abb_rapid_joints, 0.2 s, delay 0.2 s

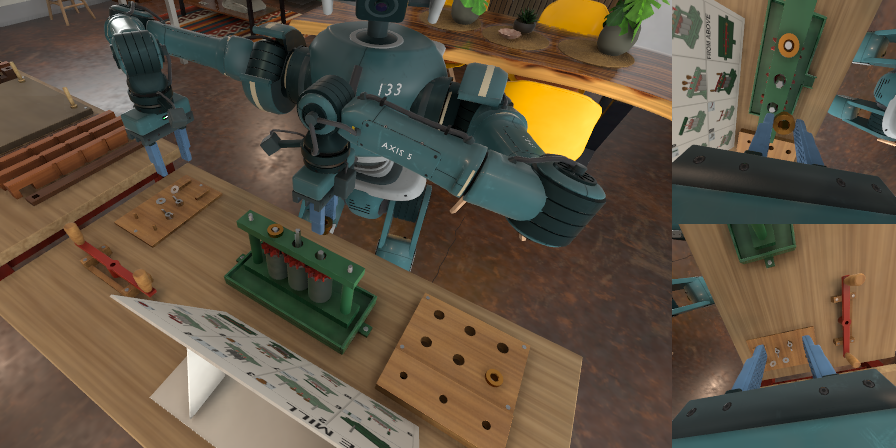R joints 133 79 -113 131 -72 99 -29, 308 -308 1026, 0 0 -100, 99 -16 0, 51. L joints 101 22 -79 114 105 -99 -2, 337 32 1035, 0 1 -100, -99 11 0, 29. Torso joints 357. Base. Camera 740 201 1475, -66 -24 -72, -38 92 5
T_ROB_R: MoveAbsJ [132.6,79.1,-112.6,131.5,-71.5,99.4,-28.7], vmax, fine, tool0;
T_ROB_R: g_MoveTo 50.8;
T_ROB_L: MoveAbsJ [100.8,22.1,-79.5,114.0,105.3,-99.3,-2.1], vmax, fine, tool0;
T_ROB_L: g_MoveTo 28.9;
Set_torso [357.3];
Set_base [0.0,0.0,0.0];

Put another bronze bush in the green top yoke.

T_ROB_L: MoveAbsJ [101.1,14.0,-79.6,105.7,104.1,-99.7,-6.7], vmax, fine, tool0;
T_ROB_L: g_MoveTo 0.2;
Set_base [-0.2,0.0,0.0];
